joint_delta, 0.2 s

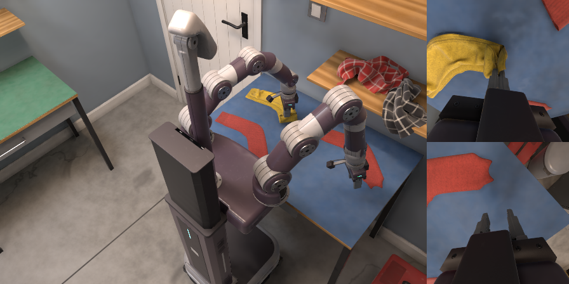R joints 26 33 6 126 -36 4 48, 383 -357 842, 16 -13 -98, -62 -78 0, 40. L joints -13 44 21 76 1 38 -29, 523 84 821, 3 -1 -100, -65 -76 -1, 3. Torso joints 657. Base. Camera -498 -601 2066, 41 51 -76, 70 -70 -9

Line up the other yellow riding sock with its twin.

R500500501499500500501500 L525516487477518521462499 B500500500
